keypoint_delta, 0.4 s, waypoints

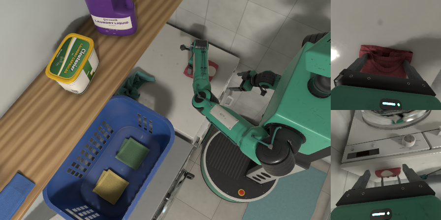R 378 1344 698, -57 75 34, -51 1 -86, 96. L 149 1383 834, -7 100 6, 51 -1 86, 107. Base. Camera 1403, -2 93 36, 100 2 0

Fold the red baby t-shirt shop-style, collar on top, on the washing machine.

R499499501501502498501502498 L511501493 B500499500
